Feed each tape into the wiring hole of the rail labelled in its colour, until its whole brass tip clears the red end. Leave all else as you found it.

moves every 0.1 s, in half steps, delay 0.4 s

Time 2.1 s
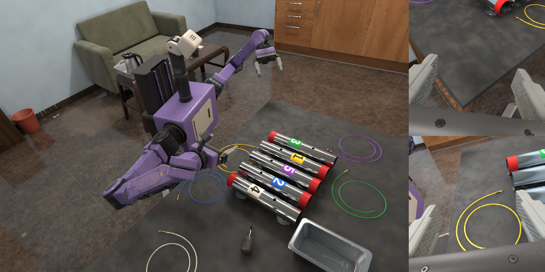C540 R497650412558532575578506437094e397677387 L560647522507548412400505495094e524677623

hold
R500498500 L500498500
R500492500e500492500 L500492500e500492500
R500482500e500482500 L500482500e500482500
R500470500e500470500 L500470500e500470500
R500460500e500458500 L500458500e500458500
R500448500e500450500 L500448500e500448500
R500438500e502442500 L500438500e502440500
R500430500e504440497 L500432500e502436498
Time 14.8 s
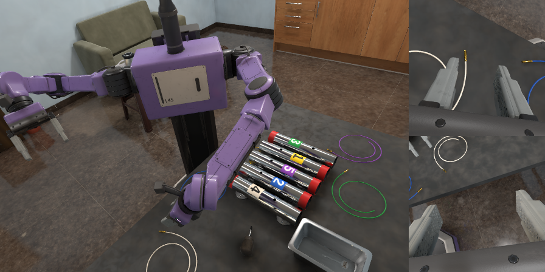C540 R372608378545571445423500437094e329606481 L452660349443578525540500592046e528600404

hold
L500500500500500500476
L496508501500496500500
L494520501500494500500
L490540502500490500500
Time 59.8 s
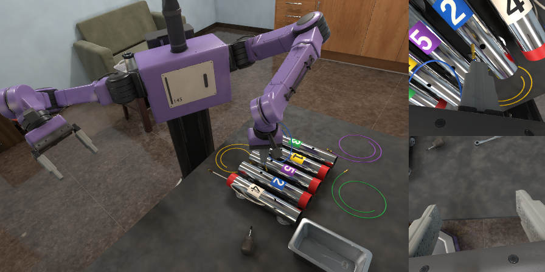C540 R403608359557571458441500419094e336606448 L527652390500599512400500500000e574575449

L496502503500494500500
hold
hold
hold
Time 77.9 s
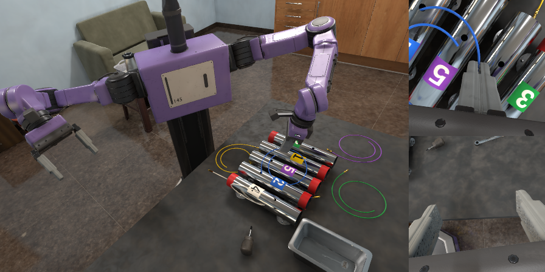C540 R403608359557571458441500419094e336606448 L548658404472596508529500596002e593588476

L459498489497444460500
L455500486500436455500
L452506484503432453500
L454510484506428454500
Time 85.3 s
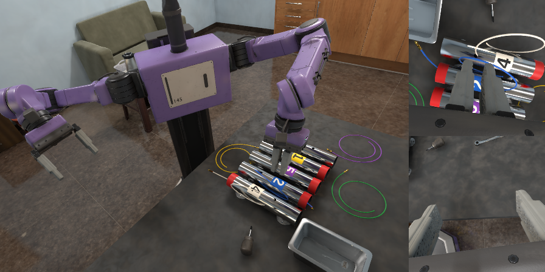C540 R403608359557571458441500419094e336606448 L533632360485597479420500560014e576579448

L548516528494422501500
L552516529492416501500
L554516531492412501500e526500540
L557514532492410499500e523502536
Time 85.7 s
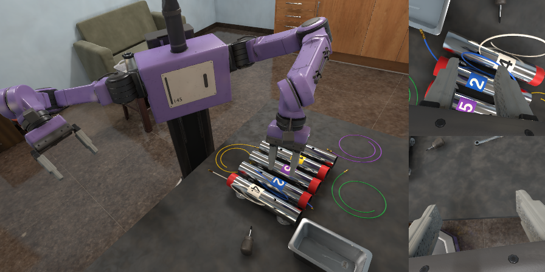C540 R403608359557571458441500419094e336606448 L536634362488596476411500546046e578579450

L557510534492410499500
L557506534493410497500
L558502536493410497500
L558500536493410495500
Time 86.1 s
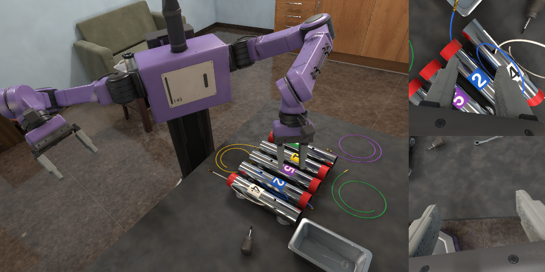C540 R403608359557570458441500419094e336606448 L544636366499595469400500503046e582579457

L558500538493410495500
L558500538495410495500
L558500540495410495500
L556498540497410492500
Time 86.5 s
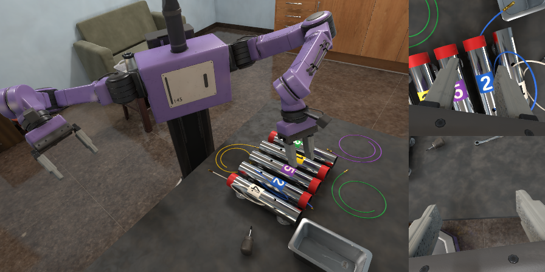C540 R403608359557571458441500419094e336606448 L552637371515594469410500457046e585578461

L554498541497410492500
L554498541498410490500
L553500543499410492500
L553500545501410492500
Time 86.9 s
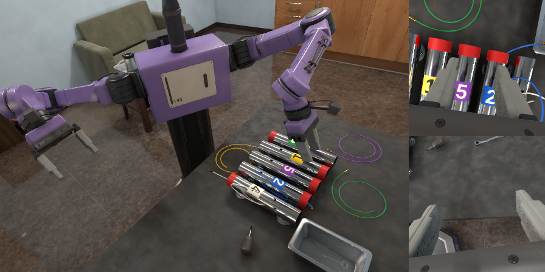C540 R403608359557571458441500419094e336606448 L561637377531592477440500420046e584576463

L551498545501410492500
L551498545502410491500
L549498546502410491500
L547500544504410491500
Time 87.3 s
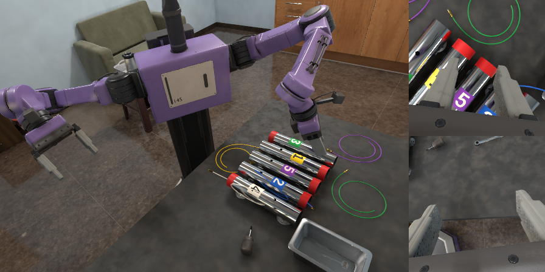C540 R403608359557571458441500419094e336606448 L570637384542591493484500401046e583574462

L545500545504410491500
L545504545505410493500
L545506545505410493500
L543514543507410495500
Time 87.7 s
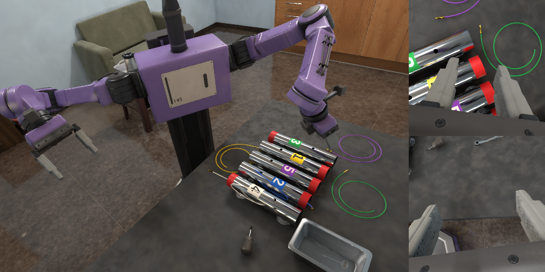C540 R403608359557571458441500419094e336606448 L578637391544589515531500405046e582573461

L541520543507410495500
L540532541508412497500
L540540539508412497500
L538550540508412499500
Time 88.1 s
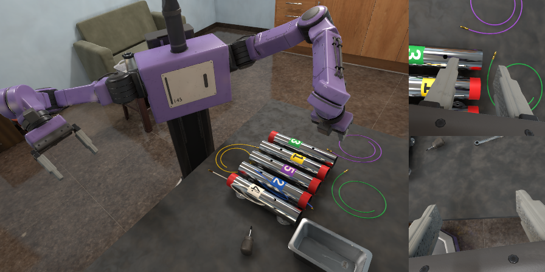C540 R403608359557570458441500419094e336606448 L584637396536587534568500426046e581574459

L538554540508410499500
L538558538508410499500
L537558536508410501500
L537560534509410502500
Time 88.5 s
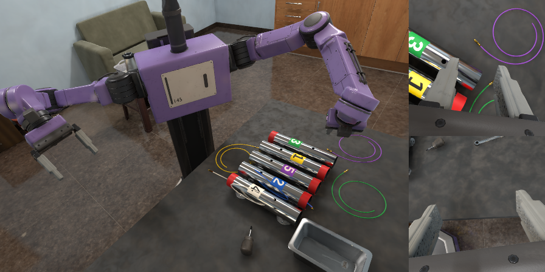C540 R403608359557570458441500419094e336606448 L591642404515584552596500471046e582578458

L536558532509412502500
L534554528507420503500
L531548525507428503500
L524536518504444501500
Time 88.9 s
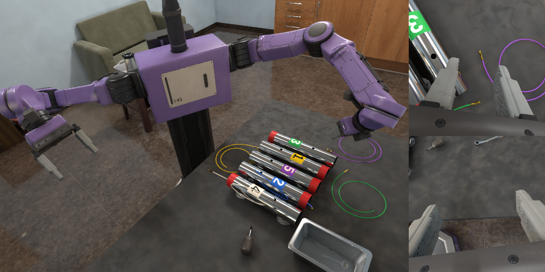C540 R403608359557570458441500419094e336606448 L596651409489582556598500519046e586586458

L517526513502460502500
L509514506500476500500
L505508503
L502502502500496500500
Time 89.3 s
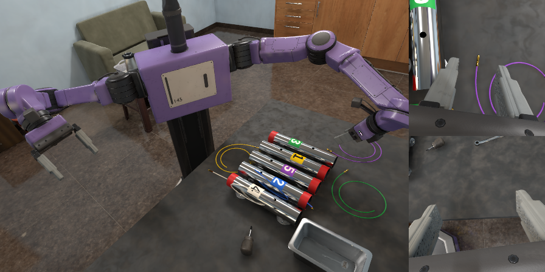C540 R403608359557571458441500419094e336606448 L601658413467580551584500555046e590595461

hold
L500500500
hold
L500502500500500500476
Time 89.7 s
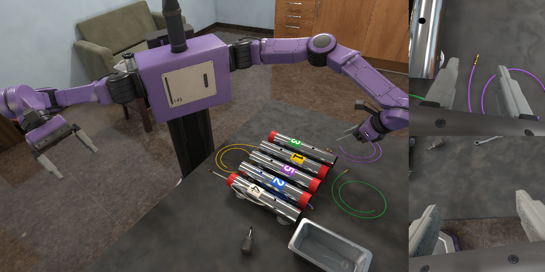C540 R403608359557571458441500419094e336606448 L603662415458579544572500569046e591598464

L498510502
L496522503500502500500
L495544505
L492564503
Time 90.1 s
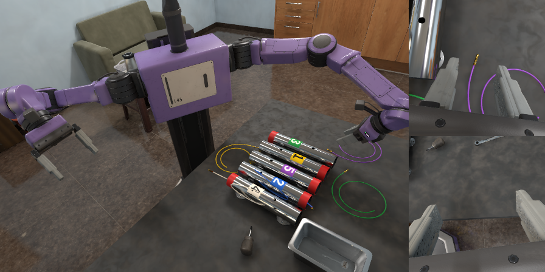C540 R403608359557571458441500419094e336606448 L603662415457579545572500569043e591598464

L494576503500502500500
L496576503
L498566500
L500554500
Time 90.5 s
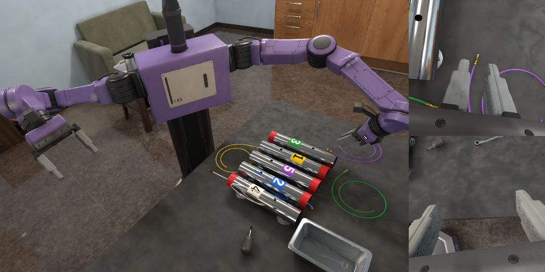C540 R403608359557571458441500419094e336606448 L603666415458579545573500569022e591599464

L500538500
L500526500
hold
hold
